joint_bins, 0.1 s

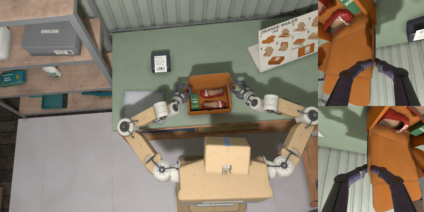R joints 91 40 -73 119 -62 -36 37, 528 -122 975, 75 40 -53, -47 88 0, 0, tips 0 -10 146, 0 4 144. L joints 88 42 -69 121 -65 -36 37, 525 137 975, 75 -39 -53, 46 89 0, 0, tips 0 12 146, 0 -3 144. Torso joints 387. Base. Camera -140 165 2620, 32 8 -94, -3 -100 -9

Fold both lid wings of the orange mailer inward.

142 112 113 127 110 119 169 0 128 128 128 128 128 128 146 111 107 127 111 120 171 0 128 128 128 128 128 128 128 128 128 128
